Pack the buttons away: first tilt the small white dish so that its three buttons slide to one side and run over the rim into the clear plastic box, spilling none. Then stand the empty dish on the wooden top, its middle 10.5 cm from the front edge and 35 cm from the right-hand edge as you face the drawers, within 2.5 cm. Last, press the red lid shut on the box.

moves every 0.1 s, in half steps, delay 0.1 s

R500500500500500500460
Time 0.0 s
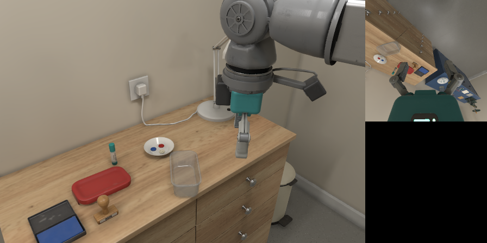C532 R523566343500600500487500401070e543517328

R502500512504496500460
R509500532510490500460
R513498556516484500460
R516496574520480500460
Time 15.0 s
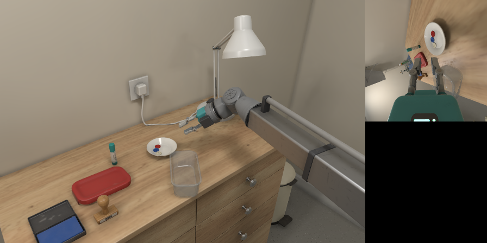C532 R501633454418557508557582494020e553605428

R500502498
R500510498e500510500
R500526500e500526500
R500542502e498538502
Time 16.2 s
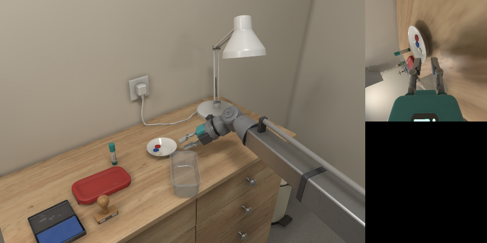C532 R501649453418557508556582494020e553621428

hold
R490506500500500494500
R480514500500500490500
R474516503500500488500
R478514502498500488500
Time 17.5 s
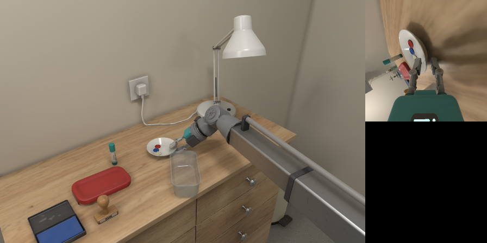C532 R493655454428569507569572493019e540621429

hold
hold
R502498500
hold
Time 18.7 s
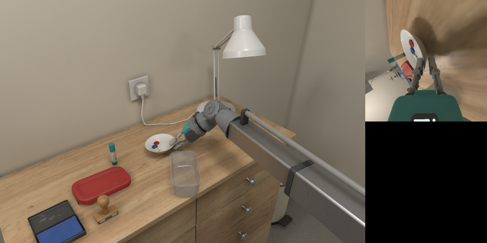C532 R492649454428569507569572493010e540615430

R502450500e502456502
R500464500e498462502
hold
hold
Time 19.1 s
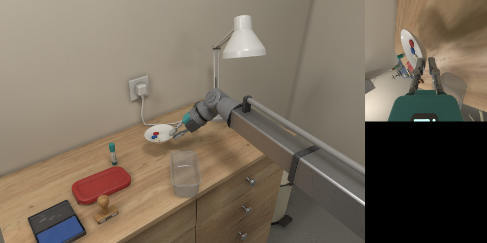C532 R492639454428569507569572493010e540605430

hold
hold
R502496498500500502500
R512492488502502506500
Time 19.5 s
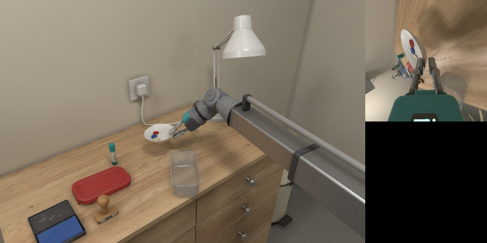C532 R492639454429570507569572493010e540605430

R525486473504506510500
R539482457510510512500
R549482449518514510500
R553488445524514501500
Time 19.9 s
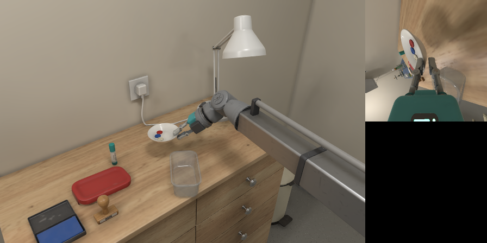C532 R497637449425565513565576493010e546605422

R551496447528512493500
R545500455530508489500
R539498461530506487500
R533496467530506487500
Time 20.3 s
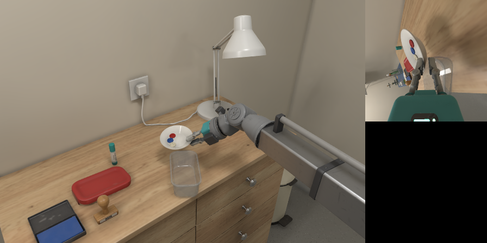C532 R508635438429562532567574503010e555605401

R529494471532504485500
R529492475532502485500
R527488475530502487500
R523486477530502487500
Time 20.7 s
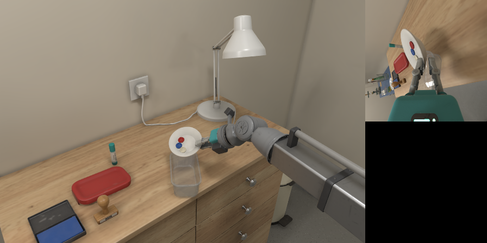C532 R515634432437560548574565517010e559605387

R522486480530502485500
R516488486524500489500
R510490490516500494500
hold
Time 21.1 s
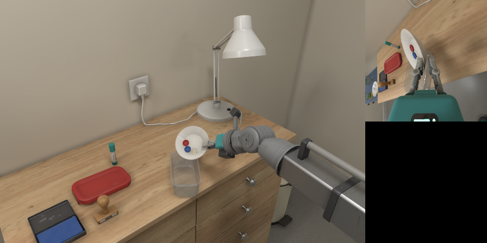C532 R519632428443555561580552529010e561605377

hold
hold
R500496502506500498500
R498492504514500494500
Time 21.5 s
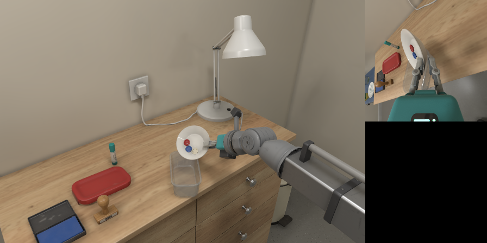C532 R519631427444554563581550530010e561605376

R496488502520498488500
R496488496526494481500
R496486492528494479500
R496486492526494479500
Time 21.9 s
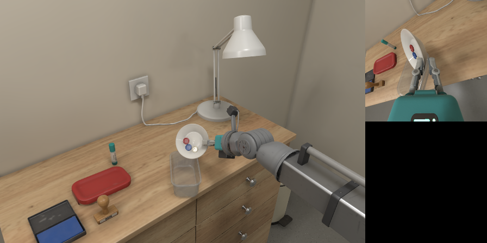C532 R519629427447549569585535539010e559605374

R496486492525494477500
R494488492525494477500
R494488490523496475500
R494488490523496475500
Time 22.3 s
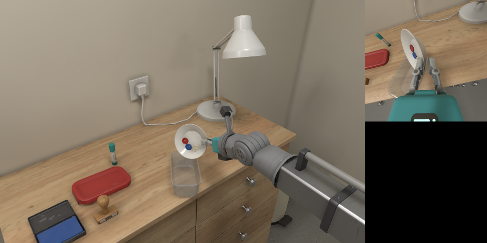C532 R518626426452544576587512548010e556605369

R492488488521496476500
R492490488521496476500
R492490488519496474500
R492492488519498474500
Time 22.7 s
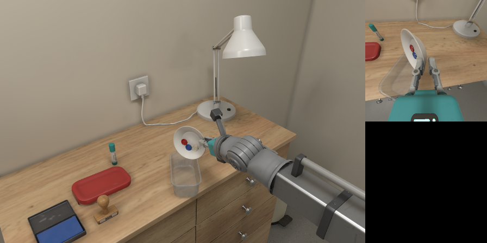C532 R516624423458540582586487550010e553605365

R490492488517500476500
R490492488516500478500
R492492488515500476500
R490492486515500476500
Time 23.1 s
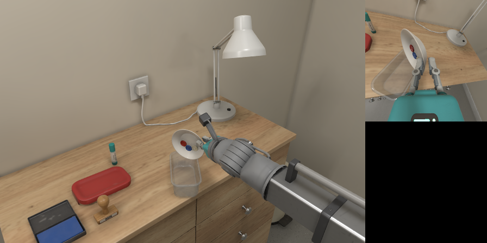C532 R514623421465537586581465548010e548605361

R488492486513502476500
R488494486511502476500
R488494486511504474500
R488494486511504474500
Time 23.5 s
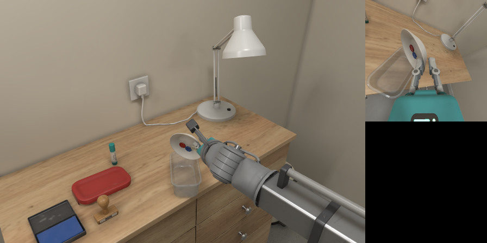C532 R511622418473534590573446542010e543605357

R486494486509506474500
R486496486509506474500
R486496488507508474500
R486496490505508476500
